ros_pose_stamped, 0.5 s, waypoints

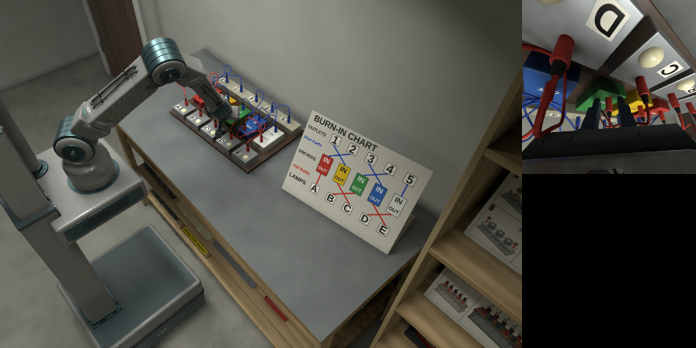R 609 -20 65, 48 43 -77, -67 74 0, 28. Base. Camera -138 -1042 1164, 44 49 -75, 74 -67 -1
pose: {position: {x: 0.6090, y: -0.0195, z: 0.0647}, orientation: {x: -0.337, y: 0.877, z: 0.123, w: 0.319}}
gripper: {position: 0.0279}
base: {forward: 0.0000, left: 0.0000, turn_left: 0.000}

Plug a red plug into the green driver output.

pose: {position: {x: 0.5793, y: -0.0380, z: 0.1879}, orientation: {x: -0.347, y: 0.904, z: 0.092, w: 0.232}}
